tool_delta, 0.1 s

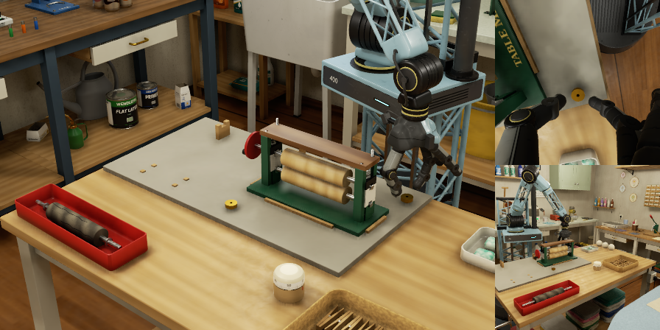R 360 873 1525, 0 100 0, 87 0 49, 40, tips 0 -33 176, 30 125 157, 0 31 178, -30 125 157. Base. Camera 936, -1 47 88, 100 2 0

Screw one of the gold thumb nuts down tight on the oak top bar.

R500500503500500500501t500500500i500500500m500500500r500500500 B500500500
